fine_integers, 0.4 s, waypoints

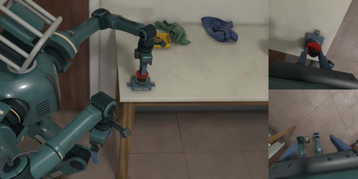R 391 -143 208, 0 0 -100, 0 -100 0, 110. L 381 399 98, 0 0 -100, 44 -90 0, 35. Base. Camera 639 -820 1205, -16 69 -71, 95 30 8
39127,-14300,20766,-31415,5,2,11000,38117,39930,9814,-30571,-7101,42,3541,0,0,0

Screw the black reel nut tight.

39127,-14300,20769,-31414,5,0,11000,38092,39921,9794,-23843,-20375,-65,3541,-19,2,1
